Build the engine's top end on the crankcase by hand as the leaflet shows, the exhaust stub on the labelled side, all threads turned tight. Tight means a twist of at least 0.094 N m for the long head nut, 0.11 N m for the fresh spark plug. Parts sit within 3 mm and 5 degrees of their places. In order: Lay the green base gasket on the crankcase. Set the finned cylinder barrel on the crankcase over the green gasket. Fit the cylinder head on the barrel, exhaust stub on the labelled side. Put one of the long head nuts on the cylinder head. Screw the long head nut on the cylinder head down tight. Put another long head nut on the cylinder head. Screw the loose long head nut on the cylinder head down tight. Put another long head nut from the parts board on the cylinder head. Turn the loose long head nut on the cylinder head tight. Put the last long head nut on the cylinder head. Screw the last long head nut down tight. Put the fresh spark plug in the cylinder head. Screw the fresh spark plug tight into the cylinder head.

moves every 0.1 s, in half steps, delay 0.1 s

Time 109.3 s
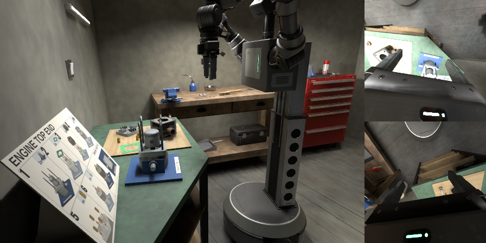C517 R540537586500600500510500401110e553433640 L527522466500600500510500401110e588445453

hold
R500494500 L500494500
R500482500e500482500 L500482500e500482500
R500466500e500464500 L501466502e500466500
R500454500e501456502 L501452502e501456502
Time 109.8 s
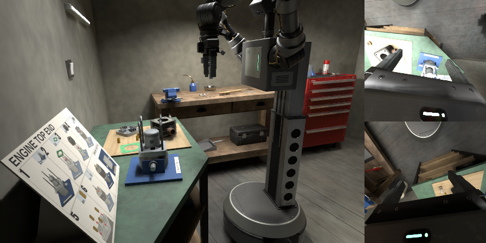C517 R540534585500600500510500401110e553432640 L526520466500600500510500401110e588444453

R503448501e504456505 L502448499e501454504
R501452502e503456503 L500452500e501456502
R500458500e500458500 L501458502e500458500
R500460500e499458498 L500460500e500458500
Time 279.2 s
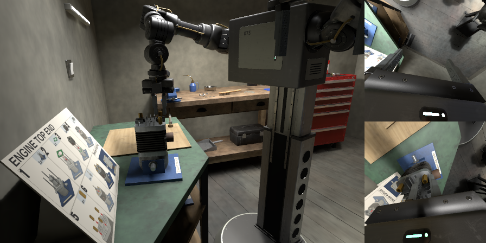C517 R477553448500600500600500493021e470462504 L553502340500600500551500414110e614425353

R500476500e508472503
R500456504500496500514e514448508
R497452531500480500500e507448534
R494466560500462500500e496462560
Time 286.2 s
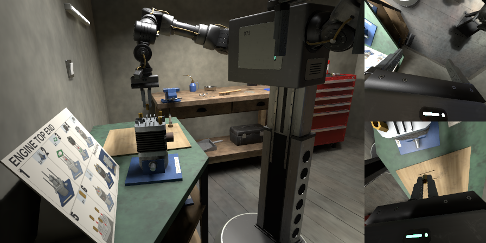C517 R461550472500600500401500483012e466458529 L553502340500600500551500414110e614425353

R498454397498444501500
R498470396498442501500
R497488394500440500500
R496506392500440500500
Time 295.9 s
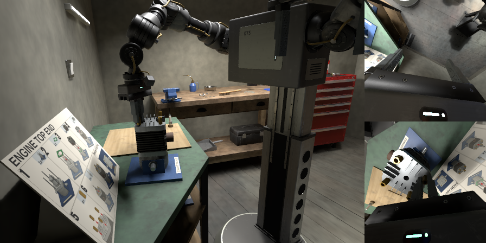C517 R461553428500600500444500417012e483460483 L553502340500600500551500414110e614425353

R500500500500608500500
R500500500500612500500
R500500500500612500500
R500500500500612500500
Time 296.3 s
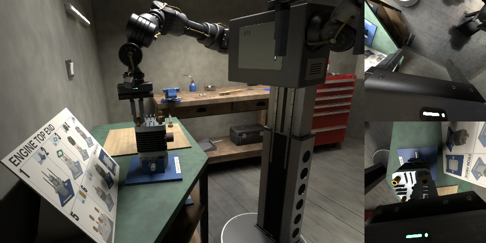C517 R461553428500600500401500484012e480465484 L553502340500600500551500414110e614425353

R500500500500612500500e497510499
R500500500500612500500e501498497
R500500500500610500500e503494497
R500500500500610500500e500500500
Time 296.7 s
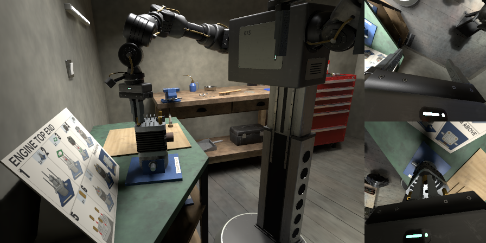C517 R461553428500600500422500563012e479467484 L553502340500600500551500414110e614425353

R500498500500612500500e499504498
R500498500500610500500e501500497
R500498500500612500500e501500497
R500498500500612500500e501500497
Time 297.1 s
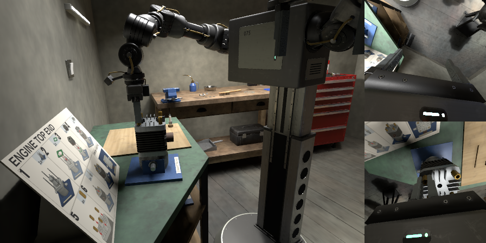C517 R460553428500600500495500600012e479467484 L553502340500600500551500414110e614425353

R500498500500610500500e500500500
R500498500500612500500e502496499
R500498500500612500500e502496499
R500498500500610500500e501500497
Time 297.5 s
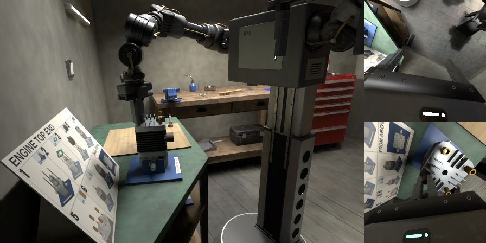C517 R460553428500600500571500571012e479467484 L553502340500600500551500414110e614425353

R500498500500610500500e500500500
R500498500500612500500e502496499
R500498500500610500500e502498499
R500498500500612500500e499506498
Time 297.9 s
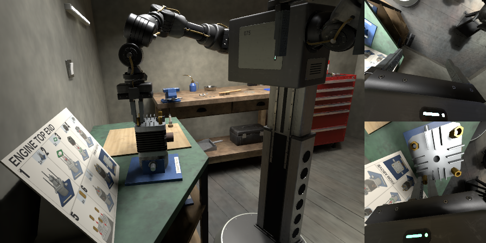C517 R461554428500600500600500495012e479467484 L553502340500600500551500414110e614425353

R500498500500612500500e500500500
R500498500500606500500
R500498500500584500500
R500498500500556500510
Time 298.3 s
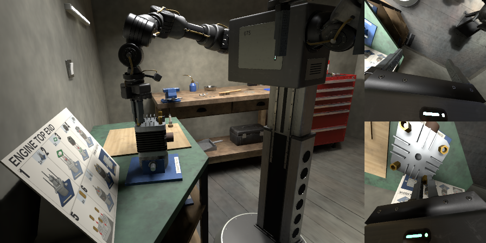C517 R461554428500600500567500425012e479468484 L553502340500600500551500414110e614425353

R500498500500530500509
hold
hold
R500500500500492500500
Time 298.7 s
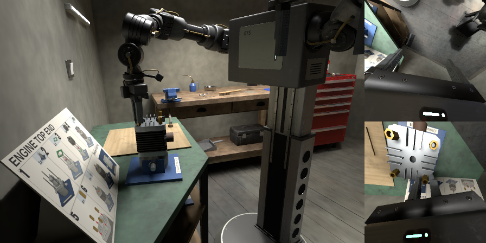C517 R460553427500600500551500414021e479470484 L553502340500600500551500414110e614425353

R500500500500454500500e504482500
R500500500500412500500
R501500502500390500500
R502500499500388500500
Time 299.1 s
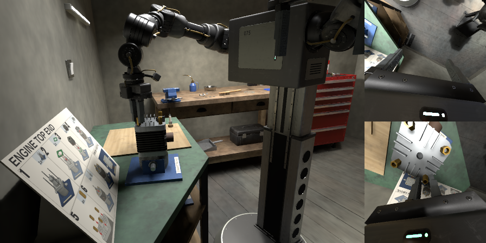C517 R460553427500600500583500444021e480467484 L553502340500600500551500414110e614425353

R500500500500390500500
R501500502500388500500
R501500502500388500500
R500498500500388500500e506488498
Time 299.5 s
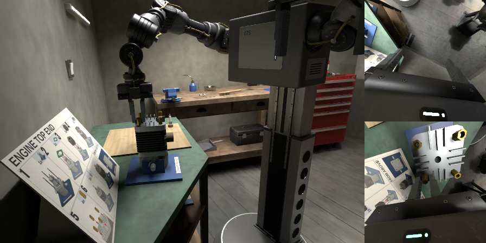C517 R461553427500600500597500525021e481463483 L553502340500600500551500414110e614425353

R501500502500390500500e499500503
R501500504500392500500e498502501
R499500503500390500500e500498500
R498500501500390500500e500500500
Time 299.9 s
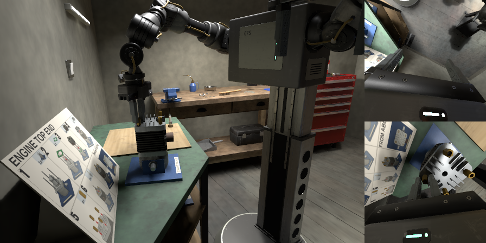C517 R461553427500600500547500588021e482461483 L553502340500600500551500414110e614425353

R500500500500388500500e500500500
R500500500500388500500e500502500
R500500500500390500500e500500500
R500500500500388500500e500500500
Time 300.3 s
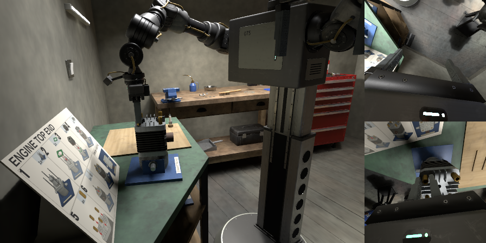C517 R461553427500600500466500594021e482461483 L553502340500600500551500414110e614425353

R498498501500388500500e500500500
R501500502500390500500e500500500
R501500502500388500500e500500500
R500500500500390500500e500500500
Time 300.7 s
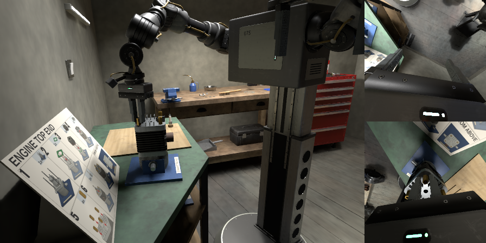C517 R461553428500600500407500537021e482461483 L553502340500600500551500414110e614425353

R500500500500390500500e502496499
R500500500500390500500e502498499
R500498500500388500500e500500500
R501500502499392498500e498502501
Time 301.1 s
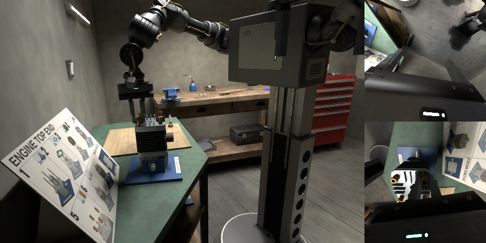C517 R460553427500600500410500457021e482461483 L553502340500600500551500414110e614425353

R503500501499410498500e498502501
R501500502500436500500
R500498500500466500500
hold
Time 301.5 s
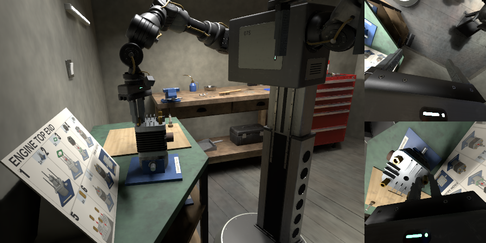C517 R461553427500600500450500414021e482461483 L553502340500600500551500414110e614425353

hold
R498500501500500500479
hold
hold
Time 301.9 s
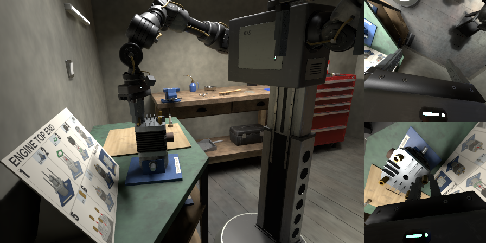C517 R460553427500600500451500413021e482460483 L553502340500600500551500414110e614425353

hold
hold
hold
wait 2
R500500500500546500500
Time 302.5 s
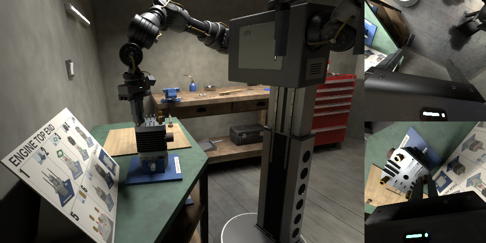C517 R460553428500600500451500413012e482460483 L553502340500600500551500414110e614425353

R500500500501594502500
R500500500500612500500
R500500500500612500500
R500500500500612500500
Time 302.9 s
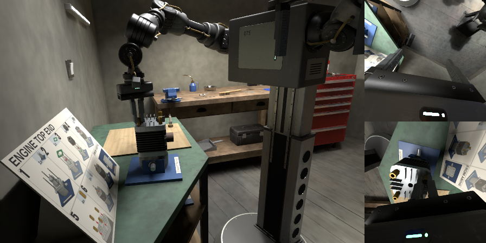C517 R461553428500600500408500461012e481464484 L553502340500600500551500414110e614425353

R500500500500610500500e494516502
R500500500500610500500e498504501
R500500500500612500500e500500500
R499500498500612500500e500500500
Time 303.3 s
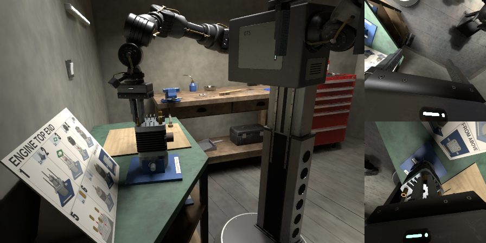C517 R461553428500600500409500542012e479467484 L553502340500600500551500414110e614425353

R500498500500610500500e500498500
R500498500500612500500e500498500
R500498500500612500500e501498497
R500498500500612500500e501498497
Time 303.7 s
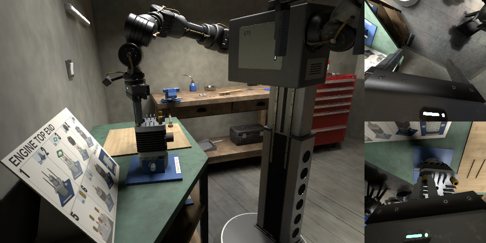C517 R461553428500600500470500595012e479467484 L553502340500600500551500414110e614425353

R500498500500610500500e501498497
R500498500500612500500e500504496
R500498500500612500500e500504496
R500498500500610500500e501498497
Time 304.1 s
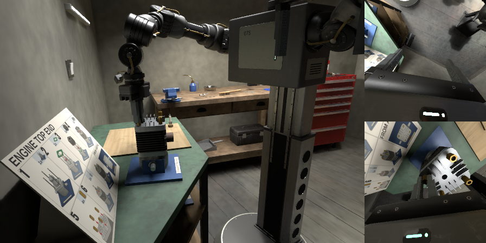C517 R461553428500600500550500586012e479467484 L553502340500600500551500414110e614425353

R500498500500612500500e503494497
R500498500500610500500e503496497
R500498500500610500500e501502497
R500498500500612500500e501500497
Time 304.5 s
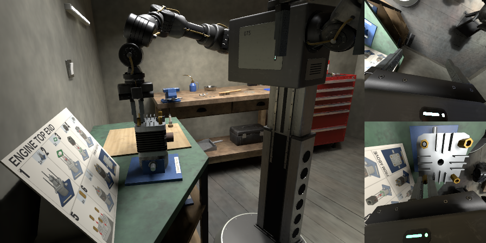C517 R461554428500600500598500520012e479467484 L553502340500600500551500414110e614425353

R500498500500612500500e501500497
R500498500500610500500e501500497
R500498500500608500500e501500497
R500498500500588500500
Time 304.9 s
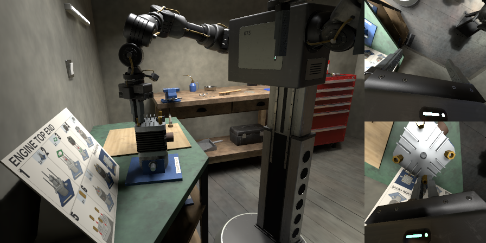C517 R460554428500600500581500441012e479467484 L553502340500600500551500414110e614425353

R500498500500566500510
R500498500500534500509
R500498500500512500500
hold
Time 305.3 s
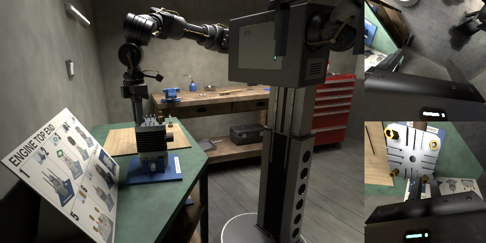C517 R460553427500600500551500414021e479469484 L553502340500600500551500414110e614425353

R503500501500492500500
R501500502500452500500e504486499
R498500501500412500500
R500500500500394500500
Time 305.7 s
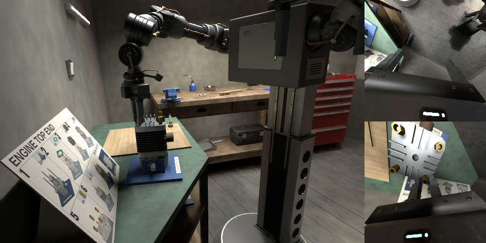C517 R460553428500600500570500428021e479468484 L553502340500600500551500414110e614425353

R502500499500388500500e511472496
R501500502500388500500
R501498502500388500500
R501498502500388500500e506486498
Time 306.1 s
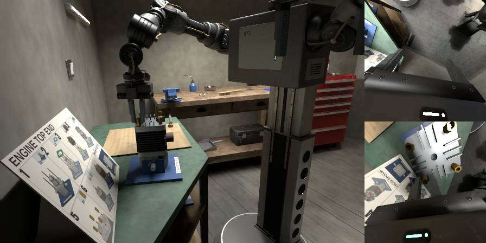C517 R460553427500600500600500503021e481463484 L553502340500600500551500414110e614425353

R501500502500388500500e501498497
R500500500500388500500e498504501
R499500498500388500500e500502500
R500500500500388500500e500500500
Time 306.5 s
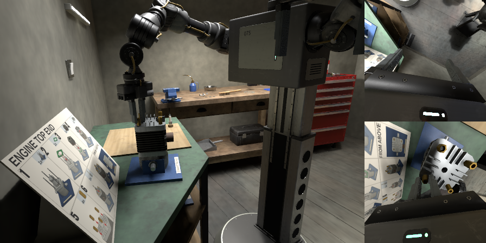C517 R461553427500600500564500577021e482461483 L553502340500600500551500414110e614425353

R500500500500390500500e500500500
R501500502500388500500e500500500
R501500502500388500500e500500500
R500498500500390500500e500500500
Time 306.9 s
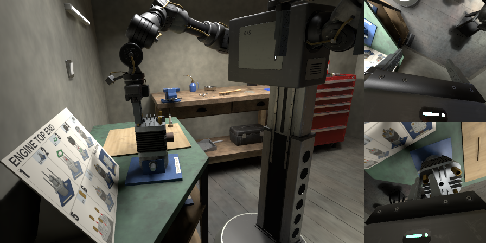C517 R461553428500600500486500599021e482461483 L553502340500600500551500414110e614425353

R498498501500390500500e500500500
R498500501500388500500e502498499
R500500500500388500500e500502500
R502500499500390500500e499502503
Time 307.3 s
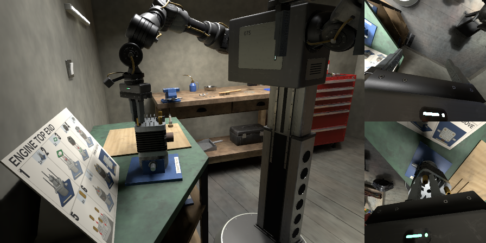C517 R460553427500600500417500556021e482461483 L553502340500600500551500414110e614425353

R501500502500388500500e499500503
R501500502500390500500e501496502
R500500500500388500500e499500503
R500500500500390500500e500500500
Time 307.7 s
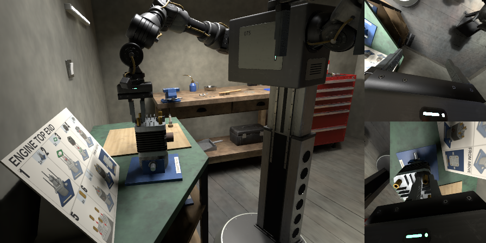C517 R461553427500600500403500477021e482461483 L553502340500600500551500414110e614425353

R501500502500390500500e500500500
R499500503500412500500
R498500501500434500500
R500500500500466500500
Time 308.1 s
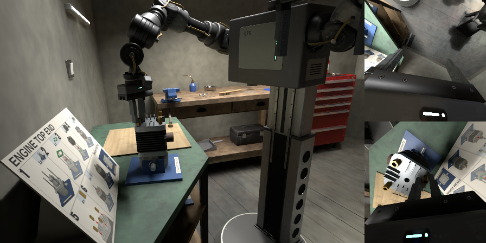C517 R461553427500600500442500418021e482461483 L553502340500600500551500414110e614425353

hold
hold
R500500500500500500479
hold
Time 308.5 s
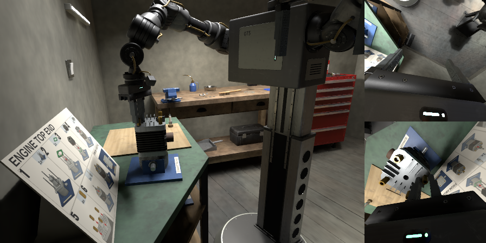C517 R461553427500600500451500413021e483459483 L553502340500600500551500414110e614425353

hold
hold
hold
hold
R500500500500546500500
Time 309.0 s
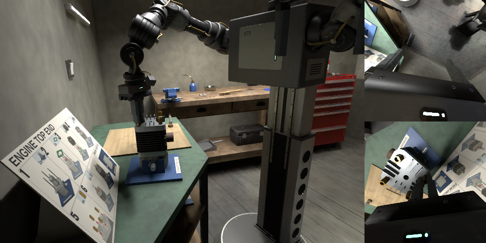C517 R461553428500600500451500413012e483460483 L553502340500600500551500414110e614425353

R500500500500594500500
R500500500500610500500
R500500500500610500500
R500500500500612500500
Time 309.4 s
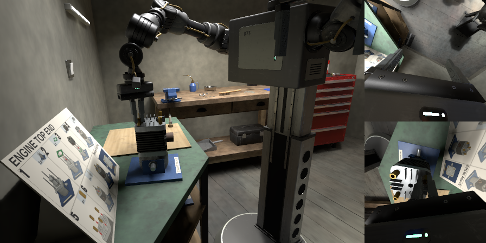C517 R461553427500600501408500461012e481463483 L553502340500600500551500414110e614425353

R500500500500610500500
R500500500498610501500e493510505
R500500500498610501500e497498503
R500500500500612500500e500496504
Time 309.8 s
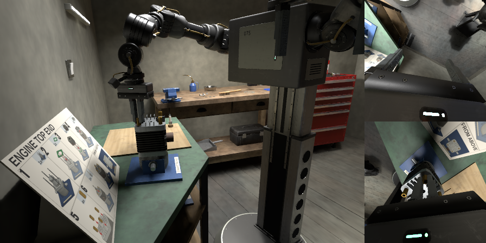C517 R460553427500600500409500542012e480467484 L553502340500600500551500414110e614425353

R500500500500612500500e499500503
R500498500500612500500e499500503
R500498500500610500500e500498500
R500498500500610500500e500500500
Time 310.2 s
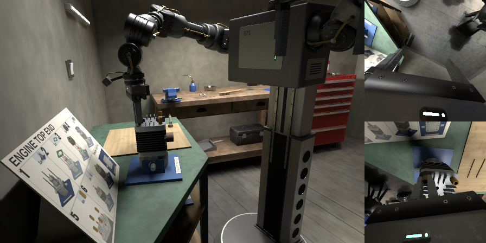C517 R460553428500600500470500595012e479467484 L553502340500600500551500414110e614425353

R500498500500612500500e500500500
R500498500500612500500e500498500
R500498500500610500500e500498500
R500498500500612500500e500500500
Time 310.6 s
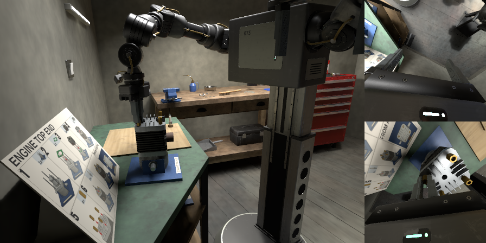C517 R460553428500600500551500586012e479467484 L553502340500600500551500414110e614425353

R500498500500612500500e501500497
R500498500500612500500e501498497
R500498500500610500500e502498495
R500498500500610500500e501500497
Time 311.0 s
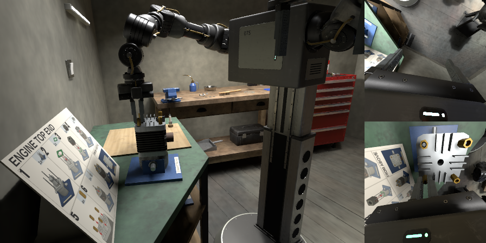C517 R461554428500600500598500520012e479467484 L553502340500600500551500414110e614425353

R499498498500614500500e502502495
R499498498500612500500e503498497
R499498498500606500500
R499498498500588500500
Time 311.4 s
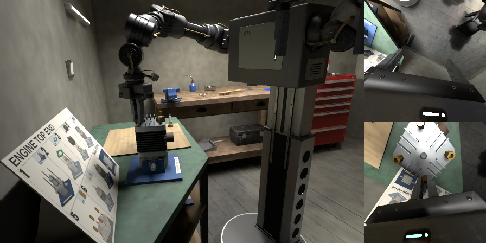C517 R461554428500600500580500441012e479467484 L553502340500600500551500414110e614425353

R499498498500562500510
R500498500500534500509
hold
hold
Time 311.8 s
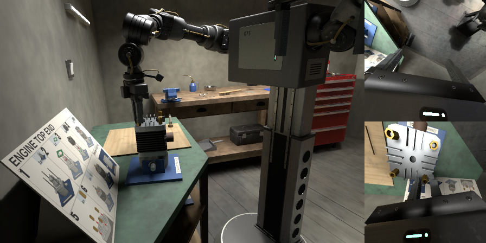C517 R461553427500600500551500414022e479470484 L553502340500600500551500414110e614425353

R500500500500492500500e503492497
R500500500500454500500e505486496
R500500500500412500500
R500500500500392500500
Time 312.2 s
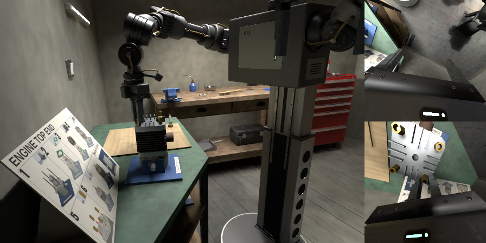C517 R460553427500600500570500429021e479468484 L553502340500600500551500414110e614425353

R500500500500390500500e510470498
R501500502500388500500
R501500504500388500500
R500500500500388500500
